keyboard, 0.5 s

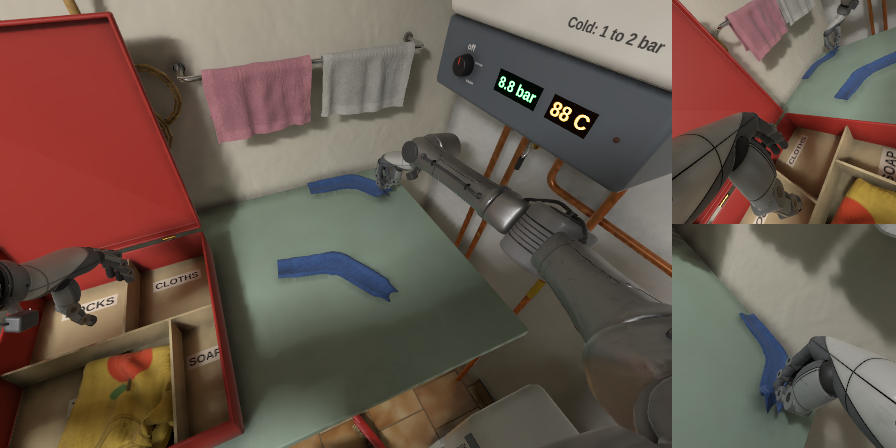R 152 605 747, -9 99 11, -67 -14 73, 0, tips 19 50 131, 25 59 135, 6 60 135, -11 56 132. L -403 484 287, 1 100 6, -19 6 -98, 69, tips 12 -9 134, 25 -93 135, 7 -93 135, -11 -94 131. Base. Head -12 46. Camera 646, 0 72 69, 100 0 0

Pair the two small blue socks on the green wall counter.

R> a1 r6 s3 i1 j1
